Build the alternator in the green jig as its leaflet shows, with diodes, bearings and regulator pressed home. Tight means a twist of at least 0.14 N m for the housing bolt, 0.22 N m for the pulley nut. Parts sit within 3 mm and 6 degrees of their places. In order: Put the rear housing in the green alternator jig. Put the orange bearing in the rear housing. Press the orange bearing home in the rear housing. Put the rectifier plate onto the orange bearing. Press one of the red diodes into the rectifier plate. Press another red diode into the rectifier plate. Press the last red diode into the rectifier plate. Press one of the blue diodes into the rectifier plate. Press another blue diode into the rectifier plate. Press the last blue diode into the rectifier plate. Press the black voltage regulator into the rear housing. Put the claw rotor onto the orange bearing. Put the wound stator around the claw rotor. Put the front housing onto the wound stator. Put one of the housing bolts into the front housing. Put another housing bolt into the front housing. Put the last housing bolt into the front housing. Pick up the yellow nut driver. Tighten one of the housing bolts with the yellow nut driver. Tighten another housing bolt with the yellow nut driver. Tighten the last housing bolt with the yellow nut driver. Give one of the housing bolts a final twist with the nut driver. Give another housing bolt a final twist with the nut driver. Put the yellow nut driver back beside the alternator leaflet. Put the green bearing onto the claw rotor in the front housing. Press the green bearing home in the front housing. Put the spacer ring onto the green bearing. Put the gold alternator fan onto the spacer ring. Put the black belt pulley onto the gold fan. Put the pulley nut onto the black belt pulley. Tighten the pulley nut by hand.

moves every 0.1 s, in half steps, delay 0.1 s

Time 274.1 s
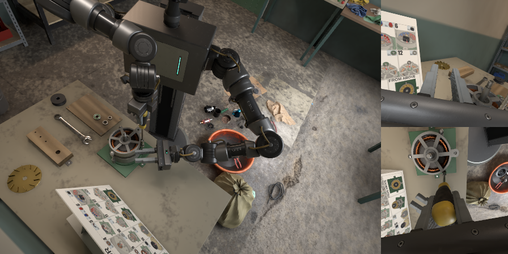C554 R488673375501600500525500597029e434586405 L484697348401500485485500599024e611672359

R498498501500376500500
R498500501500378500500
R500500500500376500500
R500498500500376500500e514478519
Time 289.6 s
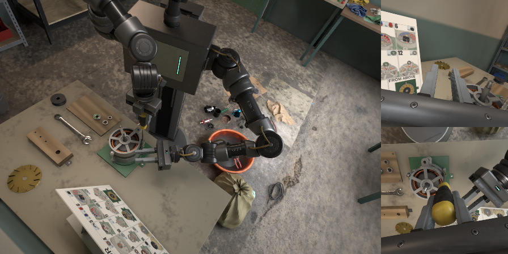C554 R489674375499600499589500455029e445574416 L484697348401500485485500599024e611672359

R498500501500622500500e483514483
R498500501500624500500
R498500501500624500500
R500500500500624500500
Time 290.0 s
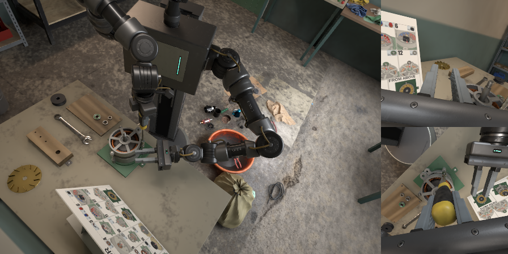C554 R489674375499600500524500403029e442578412 L484697348401500485485500599024e611672359

R500500500500624500500e484518482
R500500500500624500500
R498500501500624500500
R500500503500624500500
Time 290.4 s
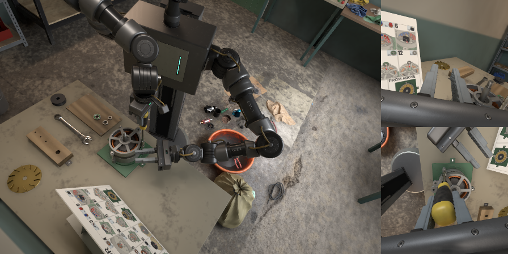C554 R488674375499600501441500420029e438582408 L484697348401500485485500599024e611672359

R500500503500624500500e485518483
R501500502500622500500
R501500502500624500500
R501500502500622500500
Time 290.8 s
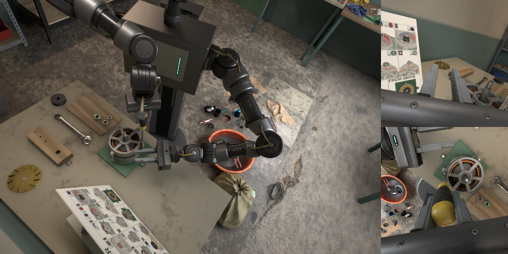C554 R488674375500600501400500506029e435586405 L484697348401500485485500599024e611672359

R500500500500624500500e489518485
R500500500500624500500
R500498500500624500500
R501500502500622500500e493518488
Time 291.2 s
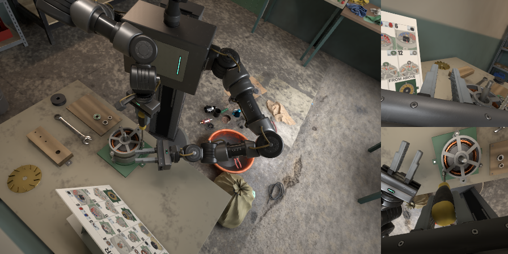C554 R489674375501600501433500574029e433590401 L484697348401500485485500599024e611672359

R500500500500624500500e499502498
R500500500500624500500e500500500
R501500502500624500500e500500500
R501500502500624500500e501498502
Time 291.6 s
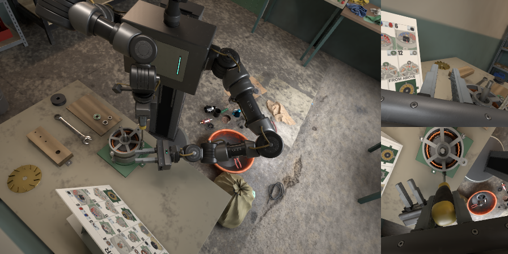C554 R489674375501600500515500599029e432591401 L484697348401500485485500599024e611672359

R500500500502624499500
R500500500502616499500e497512492
R500500500502574499500
hold
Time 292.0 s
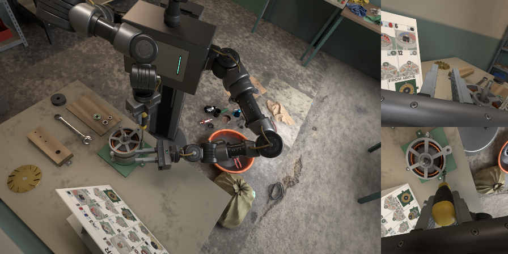C554 R489674375500600499583500556029e432592400 L484697348401500485485500599024e611672359

hold
hold
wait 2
R500500503
hold
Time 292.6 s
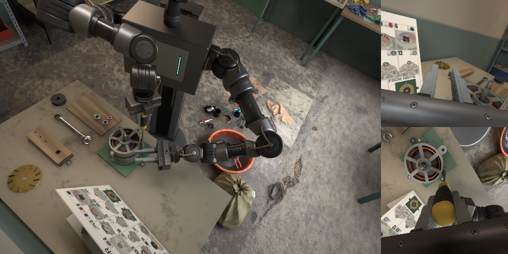C554 R489674375500600499586500551029e432592400 L484697348401500485485500599024e611672359

hold
hold
R500496503
R500492503e504486509
R501488502e505480514
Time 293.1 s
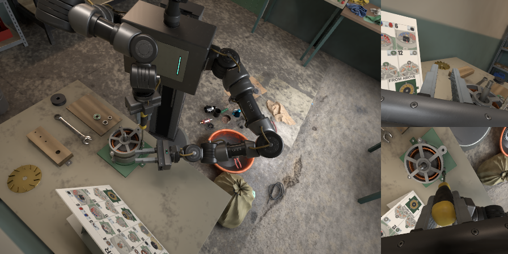C554 R489674375501600499586500551029e432591401 L484697348401500485485500599024e611672359

R500488500500494500500e506478515
R500492500500452500500e506482515
R500496500500406500500e506480515
R498498501500384500500
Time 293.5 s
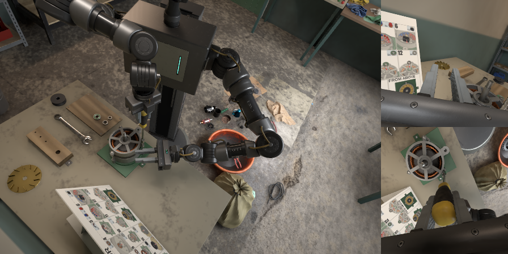C554 R489672375501600500564500577029e433587404 L484697348401500485485500599024e611672359

R498498501500380500500
R498500501500376500500
R500500500500376500500
R500498500499376498500
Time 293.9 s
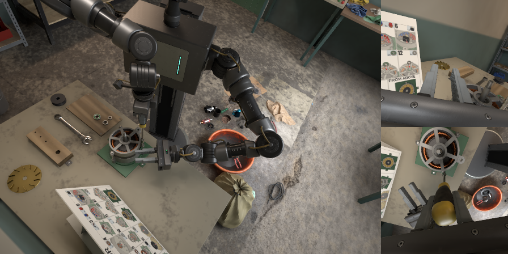C554 R489672375501600501472499596029e435584406 L484697348401500485485500599024e611672359

R500498500499378498500
R498498501500376500500e514480519
R498500501498376501500
R500500500498376501500
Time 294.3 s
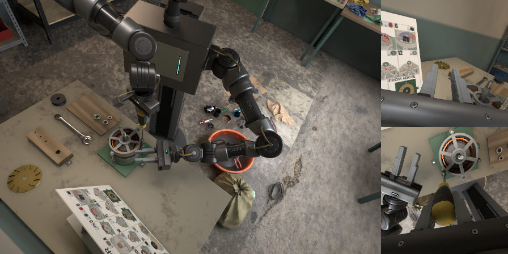C554 R488672375500600501413500549029e437581409 L484697348401500485485500599024e611672359

R500500500500378500500e520480520
R500498500500378500500
R498498501500376500500
R498498501500376500500
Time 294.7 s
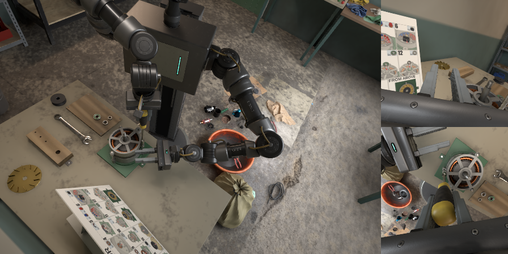C554 R488672375499600501407499463029e441577413 L484697348401500485485500599024e611672359

R500498500500376500500e521480522
R500500500500378500500
R500498500500378500500
R500498500502378499500
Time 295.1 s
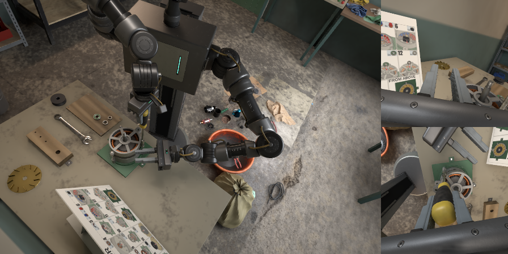C554 R488672375499600500480500402029e446573417 L484697348401500485485500599024e611672359

R500498500502378499500e505496506
R500500500500376500500e501500502
R500500500500376500500e496502498
R500498500500376500500
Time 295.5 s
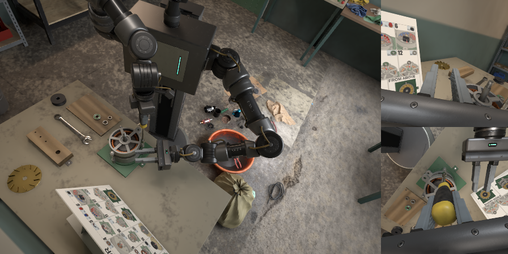C554 R488672375499600499555500416029e446573418 L484697348401500485485500599024e611672359

R500498500500386500500e497500500
R501500502500426500500
R501504502500470500500
R498506501
